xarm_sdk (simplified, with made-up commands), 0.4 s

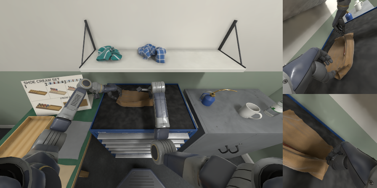R 606 -71 1002, 0 0 -100, 100 0 0, 0, tips 13 46 123, 21 54 126, 4 51 125, -12 47 122, -28 49 109. L 600 181 1023, 10 -26 -96, -53 80 -27, 26, tips 15 -26 124, 21 -68 125, 4 -67 125, -13 -68 122, -28 -70 109. Base. Head 0 46. Camera 115 2 1549, 70 0 -72, 0 -100 0
right.set_servo_cartesian([605.9, -70.8, 1001.8, 179.8, 0.1, 90.0])
right.set_gripper_position(0)
right.move_thumb(13.3, 45.9, 123.1)
right.move_index(20.9, 54.2, 126.1)
right.move_middle(3.7, 51.5, 124.9)
right.move_ring(-12.4, 47.4, 121.7)
right.move_little(-27.9, 49.1, 109.0)
left.set_servo_cartesian([599.5, 181.2, 1022.6, -164.3, -3.6, -147.3])
left.set_gripper_position(233)
left.move_thumb(15.2, -26.2, 123.9)
left.move_index(21.2, -67.6, 125.5)
left.move_middle(4.2, -67.5, 125.0)
left.move_ring(-12.5, -67.6, 121.6)
left.move_little(-27.5, -69.9, 109.3)
base.move(0.0, 0.0, 0.0)
head.move(0.1, 45.7)

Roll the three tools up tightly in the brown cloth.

right.set_servo_cartesian([606.0, -71.0, 1001.7, 179.7, 0.1, 89.8])
right.set_gripper_position(2)
right.move_thumb(16.3, 59.2, 117.7)
right.move_index(19.9, 42.1, 121.2)
right.move_middle(4.4, 47.7, 123.0)
right.move_ring(-12.5, 47.8, 121.7)
right.move_little(-27.8, 49.1, 109.0)
left.set_servo_cartesian([595.9, 179.8, 1023.0, -166.3, -2.3, -137.1])
left.set_gripper_position(232)
left.move_thumb(15.4, -26.4, 123.9)
left.move_index(21.5, -67.9, 125.4)
left.move_middle(4.2, -67.6, 124.9)
left.move_ring(-12.5, -67.6, 121.5)
left.move_little(-27.5, -70.1, 109.4)
base.move(0.2, 0.0, 0.0)
